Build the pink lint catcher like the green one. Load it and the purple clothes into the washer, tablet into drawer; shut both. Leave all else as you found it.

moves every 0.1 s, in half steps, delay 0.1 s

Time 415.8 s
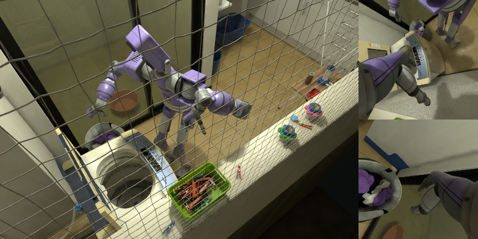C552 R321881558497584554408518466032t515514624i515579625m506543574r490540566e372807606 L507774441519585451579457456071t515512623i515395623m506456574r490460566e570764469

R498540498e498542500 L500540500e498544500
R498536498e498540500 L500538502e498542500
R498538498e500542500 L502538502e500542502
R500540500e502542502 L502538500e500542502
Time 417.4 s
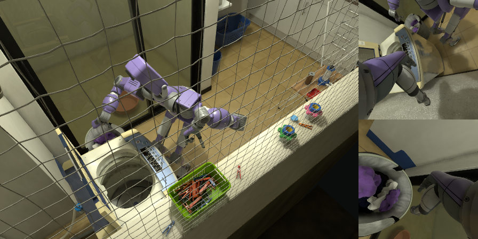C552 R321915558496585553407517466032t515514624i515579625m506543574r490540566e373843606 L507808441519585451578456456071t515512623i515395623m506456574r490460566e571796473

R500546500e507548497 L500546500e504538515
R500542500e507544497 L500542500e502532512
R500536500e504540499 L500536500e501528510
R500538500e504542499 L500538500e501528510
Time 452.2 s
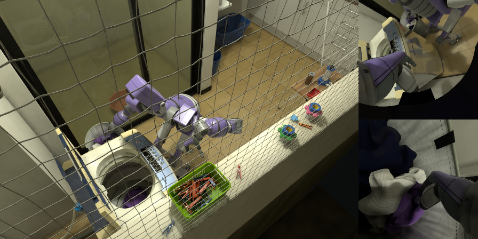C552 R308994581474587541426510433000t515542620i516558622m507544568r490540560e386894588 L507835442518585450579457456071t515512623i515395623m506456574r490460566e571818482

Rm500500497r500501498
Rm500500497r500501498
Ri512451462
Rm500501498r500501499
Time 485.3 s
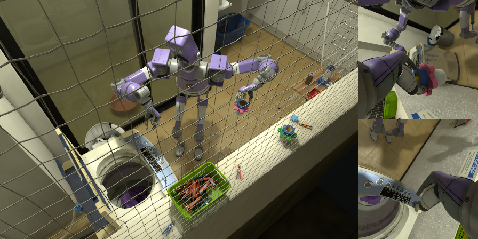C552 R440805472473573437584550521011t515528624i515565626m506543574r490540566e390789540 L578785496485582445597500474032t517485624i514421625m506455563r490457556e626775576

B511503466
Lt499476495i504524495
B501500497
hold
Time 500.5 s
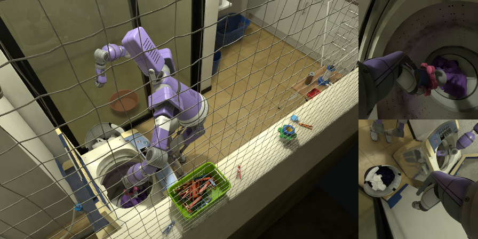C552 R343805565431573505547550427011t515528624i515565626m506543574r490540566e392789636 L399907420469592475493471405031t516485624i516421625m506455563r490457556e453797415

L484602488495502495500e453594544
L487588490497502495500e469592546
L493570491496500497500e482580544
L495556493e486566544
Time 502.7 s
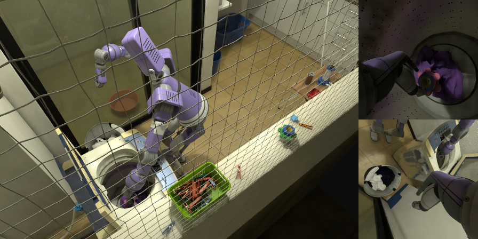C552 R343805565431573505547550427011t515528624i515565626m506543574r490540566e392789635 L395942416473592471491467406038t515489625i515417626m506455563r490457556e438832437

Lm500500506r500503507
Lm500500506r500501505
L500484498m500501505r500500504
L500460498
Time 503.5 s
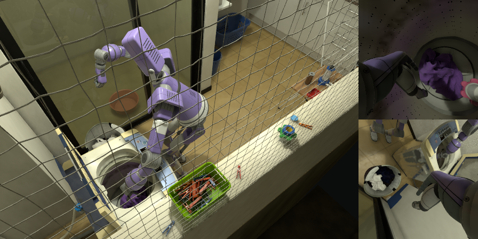C552 R343805565431573505547550427011t515528624i515565626m506543574r490540566e392789635 L396927416472591470492467406044t516494625i515413626m506457574r490459566e445819425

L513392508508498499500
L513388508508498499500
L515390508508496499500
L515388506508496499500
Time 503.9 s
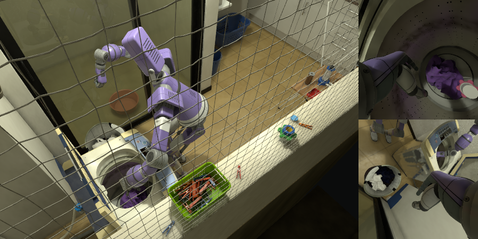C552 R343805565432573505547550427011t515528624i515565626m506543574r490540566e392789636 L399904418473593474493472404044t516494625i515413626m506457574r490459566e455801416

L513390506508498499500
L513388506510498499500
L513390508510496499500
L513390506508496499500
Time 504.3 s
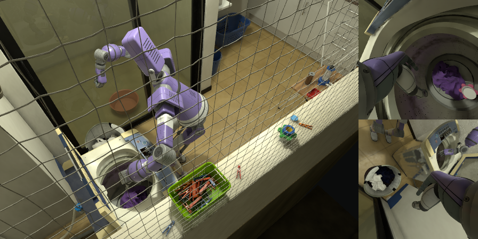C552 R343805565432573505547550427011t515528624i515565626m506543574r490540566e392789635 L402880420474594479496477403044t516494625i515413626m506457574r490459566e467786413

L513390506508496501500e552456505
L513392506
L512390504506498503500
L510390499505496505500
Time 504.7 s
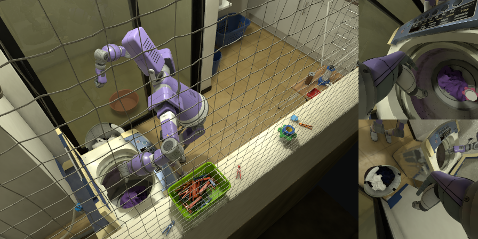C552 R343805565432573505547550427011t515528624i515565626m506543574r490540566e392789635 L405856421473595482498481402044t516494625i515413626m506457574r490459566e478776415

L508392497503496507500t500496500i500504500
L508388497501496508500
L507390495501496510500i500504500
L505392493498496512500t500496500i500504500
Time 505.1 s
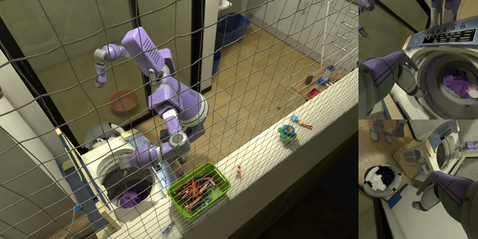C552 R343805565431573505547550427011t515528624i515565626m506543574r490540566e392789635 L407833421469593483502482402040t516491625i515416626m506457574r490459566e487768418

L503390490496494516500e536490515
L502392488496494518500t500501500i500501500
L502392486493496519500t500496500i500505500m500500499r500500499
L500392484493496519500t500499500i500501500m500499500r500500501
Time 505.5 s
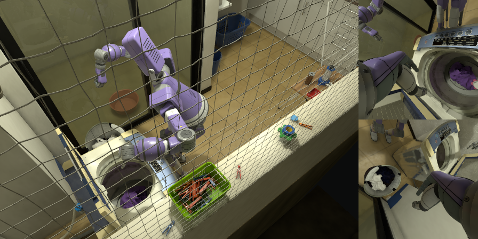C552 R343805565431573505547550427011t515528624i515565626m506543574r490540566e392789635 L407809418459589478508480402036t516489625i515419626m506457574r490459566e495766422

L500394484491494521500t500497500i500503500m500500499r500501500
L500394486491494521500t499500500i500498500m500500501r500500501
L500408488494496517500
L499428490496496514500
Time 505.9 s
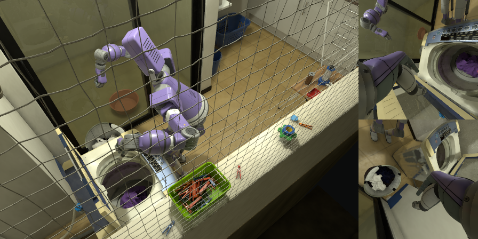C552 R343805565431573505547550427011t515528624i515565626m506543574r490540566e392789635 L407787415448580471515475404033t515487625i515421626m506456574r490460566e499764424

L499456492497498510500
hold
hold
L498500500
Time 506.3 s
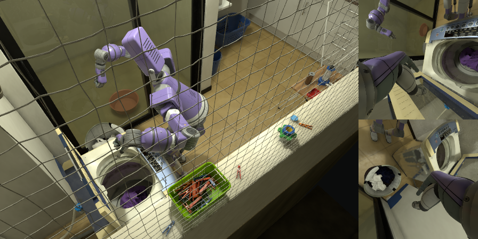C552 R343805565431573505547550427011t515528624i515565626m506543574r490540566e392789636 L407779414444577469517474405034t515487625i515420626m506456575r490460566e498764424

hold
B500500501
B500499506
B500498516
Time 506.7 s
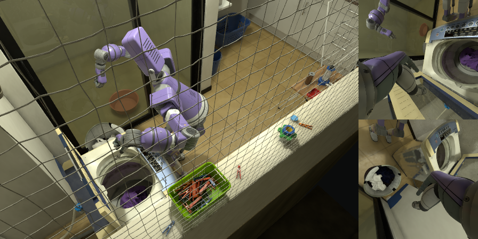C552 R343805565431573505547550427011t515528624i515565626m506543574r490540566e392789635 L407779414444577469517474405034t515487625i515420626m506456575r490460566e498764423

B500496528
B501495539
B501493550
B501492558
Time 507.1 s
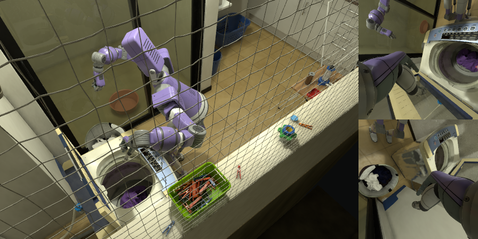C552 R341805555431573499554550432011t515528624i515565626m506543574r490540566e385789630 L419779410447577464526474407034t515487625i515420626m506456575r490460566e506764427

B501491564
B502490572
B502490577
B502489579
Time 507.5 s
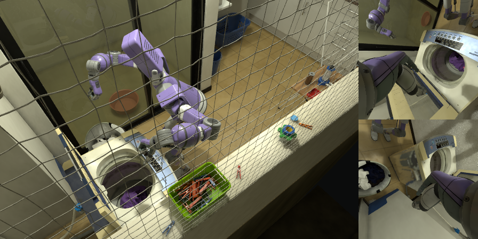C552 R340805532433573485566550444011t515528624i515565626m506543574r490540566e369789615 L444779405455577454544474414034t515487625i515420626m506456575r490460566e526764438

B502489582
B502489581
B502489580
B502490575
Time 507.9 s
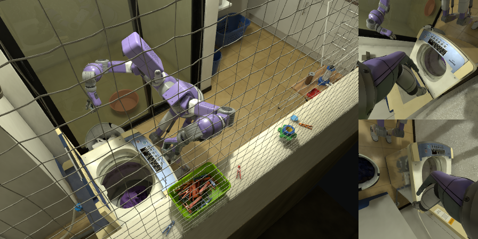C552 R344805504438573470578550461011t515528624i515565626m506543574r490540566e353789592 L476779406467576445563474427034t515487625i515420626m506456575r490460566e548764457

B502491571
B501492564
B501492555
B501493547
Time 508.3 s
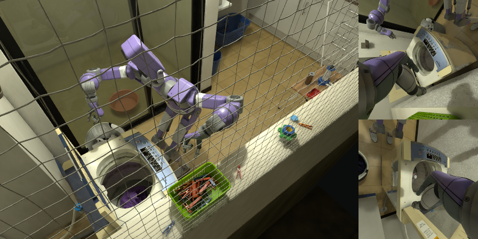C552 R353805482446573458584550477011t515528624i515565626m506543574r490540566e344789569 L502779412479577439576474441034t515487625i515420626m506456575r490460566e562764478

B501495538
B500497527
B500498515
hold
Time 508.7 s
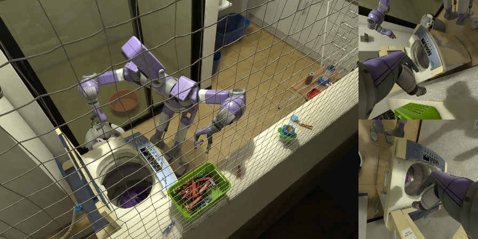C552 R359805472450573453586550486011t515528624i515565626m506543574r490540566e341789556 L515779418485577437582474449034t515487625i515420626m506456575r490460566e568764491

hold
hold
hold
hold
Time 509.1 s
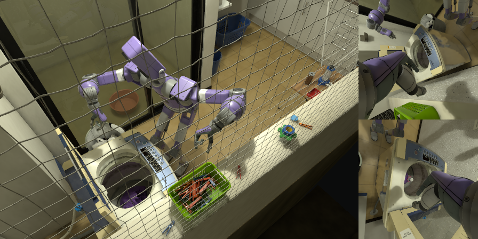C552 R360805472450573453586550486011t515528624i515565626m506543574r490540566e340789555 L515779418485577437582474449034t515487625i515420626m506456575r490460566e569764492

hold
hold
R504510488499498504500 L522500513500490500500
R507520477501496510500 L549500527502480498500
R511532467502494516500 L573500541502472498500
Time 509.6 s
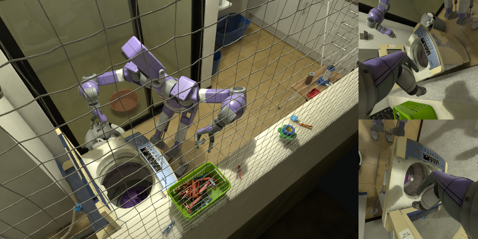C552 R360806470449572452585551487011t515528624i515565626m506543574r490540566e340789555 L518779419488577437584474453034t515487625i515420626m506456575r490460566e569764494

R514538458501492520500 L588502547505466497500
R517546450499492522500 L594502550505464497500
R515546448499492522500 L594502552505462497500e507522578
R515548448501492522500 L594502552505462497500e508546556
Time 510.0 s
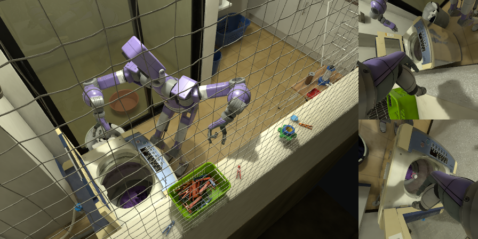C552 R363815461442564449577563492011t515528624i515565626m506543574r490540566e343792546 L537779430505578438593473474034t515487625i515420626m506456575r490460566e571763512

R516548446501490524500 L594502550505462497500e509562540
R518550446501490524500 L594500548504462499500e506560531
R518550446501490524500 L598500550504462499500e499534538
R518552446501490524500 L598500548504462499500e497526538
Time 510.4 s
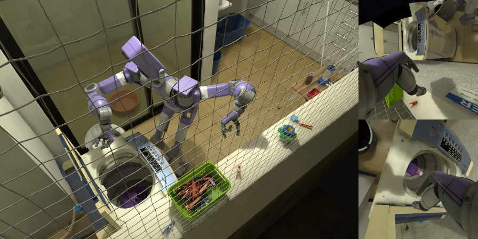C552 R366824449435553446565576497011t515528624i515565626m506543574r490540566e347795536 L557779441523580444596473500034t515487625i515420626m506456575r490460566e573775522

R516550446499490524500 L598500548502462498500e495526534
R516548446499490522500 L599498544500464500500e496518532
R515550448501492522500 L599498542498464502500e497516522
R515546448501492524500 L599496540496466501500e498518512
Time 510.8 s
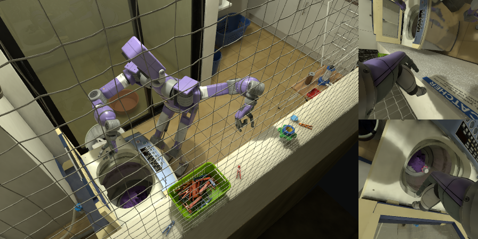C552 R369834438431542441552586501011t515528624i515565626m506543574r490540566e354799526 L579779452536580452593473525034t515487625i515420626m506456575r490460566e572780529

R518554446501490524500 L603498541495464503500e496514514
R516552446501490522500 L604496539493466505500e496500516
R514552445501490522500 L606494537491466505500
R513548447499490522500 L604492533489468507500
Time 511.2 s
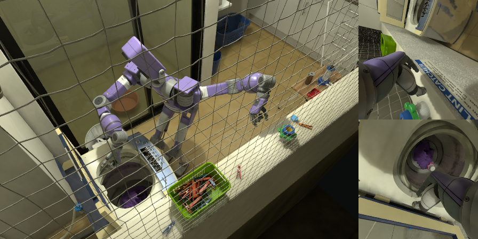C552 R373845426429530437536593504011t515528624i515565626m506543574r490540566e362803516 L601779461544580459585478549034t515487625i515420626m506456575r490460566e571782532

R515550448499490522500 L605492531487468506500e504498484
R516552446501490522500 L607492531485468506500
R515548448501492520500 L603492529485468506500
R513546451499492518500 L605490531485468506500
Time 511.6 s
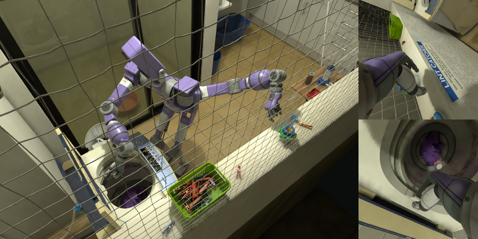C552 R376855414429518432519598506011t515528624i515565626m506543574r490540566e374806508 L623777468549579462572489569034t515487625i515420626m506456575r490460566e571781530

R510540459500492516500 L599490528487470506500
R509532467500494514500e555526484 L582492522489476505500
R507524477501496510500e544524488 L563494515492482503500
R504514488 L533494507496490499500
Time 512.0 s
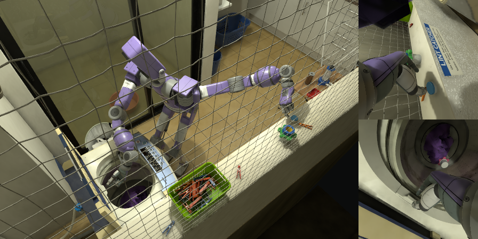C552 R378862406431510428507600506011t515528624i515565626m506543574r490540566e388811502 L642776475551578465558499582034t515487625i515420626m506456575r490460566e572771525

L512496502
hold
R498500502500500500500
R498500500 L502502498
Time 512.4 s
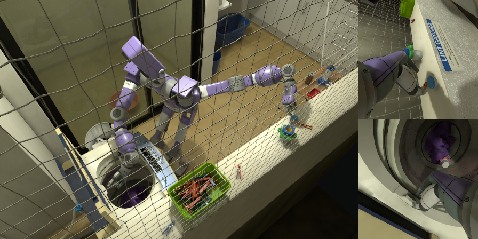C552 R379863405431509428506600506011t515528624i515565626m506543574r490540566e391813501 L644775475553578466555500583034t515487625i515420626m506456575r490460566e571767522

R495500495 L507514495
R491500493 L514528490
R487500492 L518536488
R487500490 L516534490
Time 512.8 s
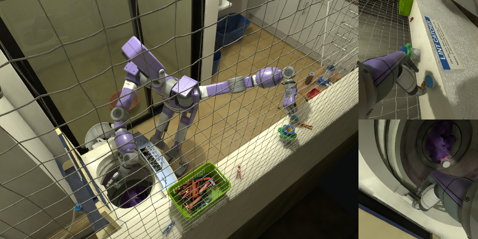C552 R377863404431509428506600506011t515528624i515565626m506543574r490540566e391812501 L647779474553578466555499583034t515487625i515420626m506456575r490460566e572768520

R487500490 L511532491
R487500492 L507532493
R487500492 L507530495500500502500
R487500492 L507524497
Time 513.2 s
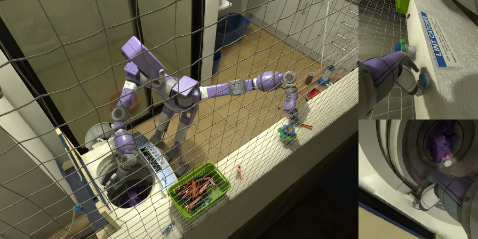C552 R374863402431509428506600506011t515528624i515565626m506543574r490540566e393812500 L649786472553578466555500583034t515487625i515420626m506456575r490460566e572771518

L502514498
hold
L500500500
R500500500t500504500i500497500 Lt501497500i500503500
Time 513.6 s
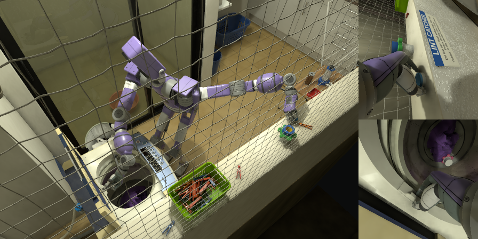C552 R373863401431509428506600506011t515528624i515565626m506543574r490540566e394812500 L649789472552578465555500583034t514487625i515420626m506456575r490460566e573772517

Rt500506500i500494500 Lt501495500i500505500
Rt500506500 Li500505500
Rt500505500i501494500 Lt501495500i500505500
Rt500505500i501494500 Lt500495500i500506500
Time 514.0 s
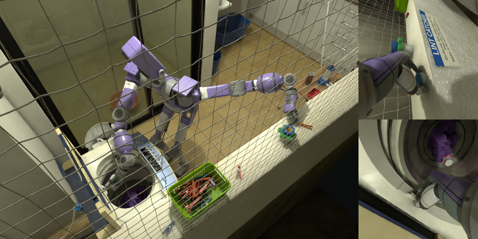C552 R373863401431509428506600506003t515534625i516560626m506543574r490540566e394812500 L649789472552578465555500583028t515483625i515424626m506456575r490460566e573772517

Rt500500499i501494500 Li500506500
Rt501511496i502488496 Lt500495500i500506500
Rt504535483i507467481m500500497r500500498 Lt501499500i500502500
Rt509552465i512453461r500500497 Lt501495499i501506499m500500499r500500499
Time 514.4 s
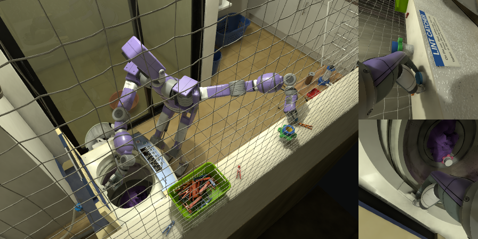C552 R373863401431509428506600506000t515535624i516556626m506543574r490540566e394812500 L649789472552578465555500583023t515480625i515429626m506456575r490460566e573772517

Rt510555457i513450453m500500497r500500497 Lt501490498i501510498m500500497r500500497
Rm500500497r500500497 Lt501487497i501512497
Rt510552459i514447453m500500497r500500497 Lt501490498i501510497m500500497r500500497
Rt510549461i515445452m500500497r500500497 Lt501495499i501506498m500500497r500500497
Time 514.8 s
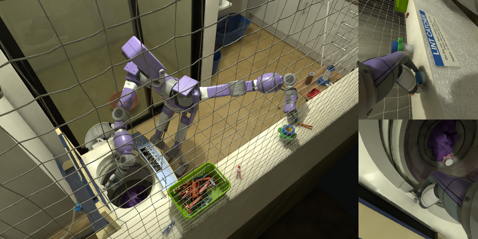C552 R373862401431509428506600506000t515541623i516559625m506544570r490540562e394811500 L649789472552578465555500583021t515479624i515430626m506456572r490460564e573772517

Rm500500497r500500497 Lt500496499i500505499m500500497r500500497
Lm500500497r500500497
R504508503m500500497r500501497 L500498500m500500497r500499498
R517508510 L496486501i501505499
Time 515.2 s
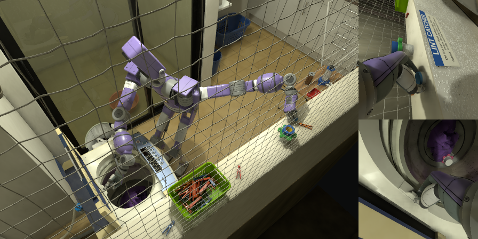C552 R373862401431509428506600506000t515541623i516559625m506544567r490540559e394811500 L649789472552578465555500583022t515480624i515429625m506456568r490459560e573772517

R531508521t509548462m500500497 L492474503
R542508530m500501498r500501499 L491464507
R540508530 L489460509
R539508528 L487458506
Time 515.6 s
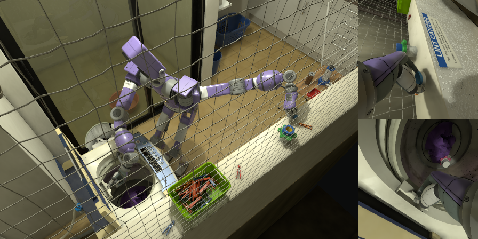C552 R379862405431509428506600506000t515541622i516560625m507544564r490542556e391812501 L648783473552578465555500583022t515480624i515429625m506456567r490459559e572770518

R540508528m500500499r500501499 L489460507
R540508528 L491464507
R535508525 L491472505
R522508515 L494484501
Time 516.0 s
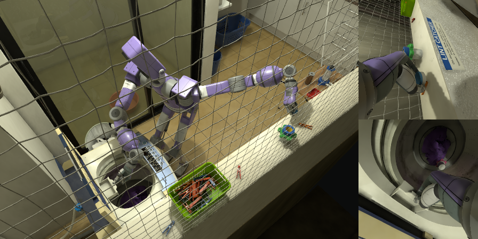C552 R386862411431509428506600506000t515541622i516560625m507545563r490543556e388814503 L646775475552578465555500583022t515480624i515429625m506456567r490459559e571765518

R511508508
hold
hold
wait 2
R500500500
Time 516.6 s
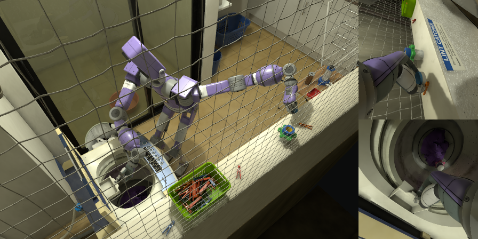C552 R388862412431509428506600506000t515541623i516560625m507545563r490543555e388815504 L645774475552578465555500583022t515480624i515429625m506456567r490459559e571764519

hold
Rt509547463
Rt509546464i515444453
R500500500500500500500
hold
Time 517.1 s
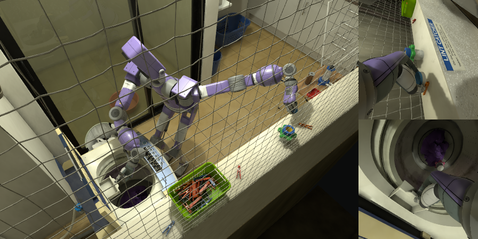C552 R388862412431509428506600507000t515543622i515561625m507545563r490543555e388814504 L645774475552578465555500583022t515480624i515429625m506456567r490459559e571764519

Rt509545465
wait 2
R500500500500500500500
hold
Rt508544466
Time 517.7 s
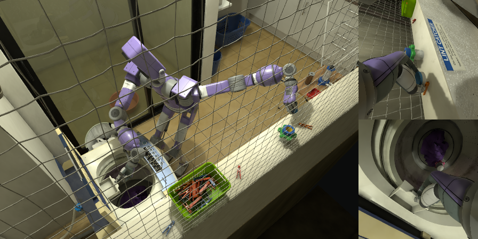C552 R388862412431510428507600507000t515544622i515562625m507545563r490543555e387814503 L645774475552578465555500583022t515480624i515429625m506456567r490459559e571764519

hold
Rt504530483i508459478 L492500497500502500500
Rt501505498i501492498 L472500486500510500500
Rt500499500i500501500 L445502474500516500500
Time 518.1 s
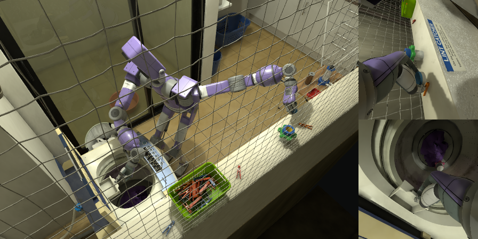C552 R388862412431510428507599507000t515543622i516562625m507545563r490543555e387814503 L644774474552578465556500583022t515480624i515429625m506456567r490459559e571765519

Rt500500499i500503500 L422504465502524500500t500494499
Rt500500499i500503500 L409504459502528500500t501493499i501507499
Rt500499500i500502500 L403504456502530500500t501492499i501508499m500499499r500499499
R505500505t500498500i500503500 L401504456502530500500t501491499i501509499m500499498r500499498e500546502
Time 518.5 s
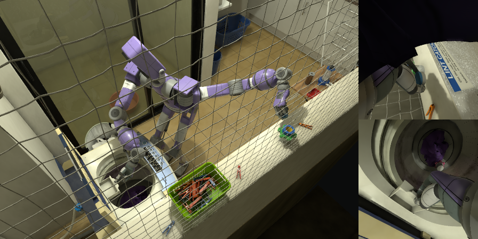C552 R388862412431510428507600507000t515541622i515565625m507545563r490543555e387814504 L627774466546578457570499572022t515480624i515429625m506456567r490459559e572777524

R521500521498500502500 L399508455502530500500t500490499i501510498m500499497r500499498e500540498
R531496537500500500500t500494501i500501500m500499503r500499503 L397510459504530501500t500489498i501511497r500499498
R525484552505500495500t500492501i500499500m500499507r500498506 L396514461504530499500
R505472561510502487500t500492502i500498500m500499509r500497507 L396516463504526499500m500500499
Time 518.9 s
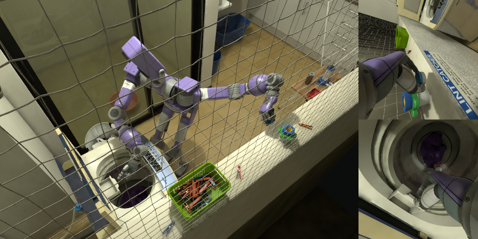C552 R393861418431510428507599507004t515537623i515568625m507544564r490542557e386815505 L606776456537579451583496556022t515479624i515430625m506455564r490457557e573786524

R479462574515502480500i500497500r500499506 L398518465505524497500r500500499
R460456581520502475500t500497501m500500505r500500504 L397522469505524495500
R451452586522504471500r500500503 L395526471505522493500
R452452584522504471500r500500502 L397526473505520493500
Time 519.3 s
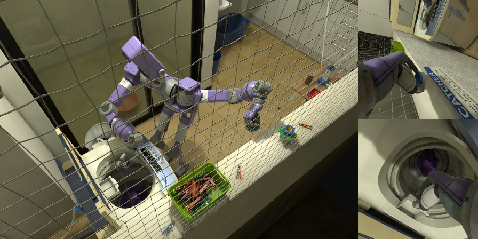C552 R388854434434529431522596519009t515530624i516565625m507543573r490540564e372813513 L584781449532579447591491541022t515479624i515430625m506455563r490457556e572794522

R451450588524504471500 L395530473507520493500
R451452586524504471500 L394530475507520493500
R450454584522504471500 L396528475507520491500
R450454586522502471500 L397528473505520491500
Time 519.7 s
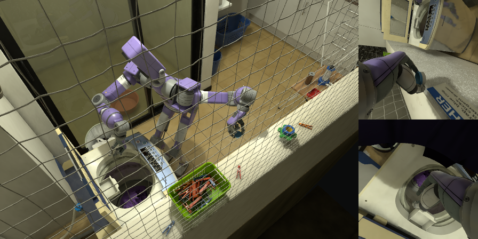C552 R378845452441553439542585533009t515530624i516565625m507543574r490540566e357808525 L562787443529580447595483527022t515479624i515430625m506455563r490457556e572797520

R450454586524502471500 L396528475505520491500
R451456586524504473500e460468567 L398528476505518493500
R451458588522506473500e459454575 L396530475507518493500
R453466590519506476500e464456580 L396530475507520493500
